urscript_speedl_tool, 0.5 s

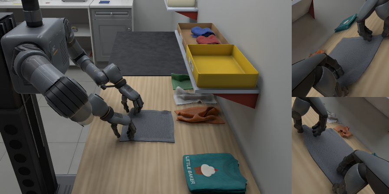R -98 757 942, 5 100 1, 97 -5 25, 29, tips 17 24 123, 26 69 124, 6 69 125, -15 70 121. L -70 755 1125, 7 100 -4, -88 8 47, 29, tips 17 -24 124, 26 -70 125, 6 -69 124, -15 -70 121. Base. Camera 782, 0 51 86, 100 0 0

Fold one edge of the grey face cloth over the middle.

speedl(in_tool([0.000, 0.000, 0.010, 0.00, 0.00, 0.00]), a=5) # right
rq_move(179) # right
set_thumb([0.000, 0.000, 0.000]) # right
set_index([0.000, 0.000, 0.000]) # right
set_middle([0.000, 0.000, 0.000]) # right
set_ring([0.000, 0.000, 0.000]) # right
speedl(in_tool([0.000, 0.000, 0.010, 0.00, 0.00, 0.00]), a=5) # left
rq_move(176) # left
set_thumb([0.000, 0.000, 0.000]) # left
set_index([0.000, 0.000, 0.000]) # left
set_middle([0.000, 0.000, 0.000]) # left
set_ring([0.000, 0.000, 0.000]) # left
set_base([0.000, 0.000, 0.000])
